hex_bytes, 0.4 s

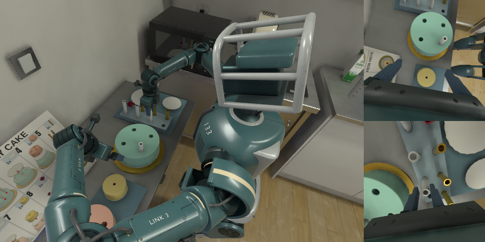R -90 711 720, -1 100 2, 38 -1 92, 28. L -207 609 396, 17 89 43, 93 1 -38, 110. Base. Camera 1642, 8 73 68, 99 -10 0

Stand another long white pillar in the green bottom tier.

8007FF853800800800BEC800800800800800800000800800800
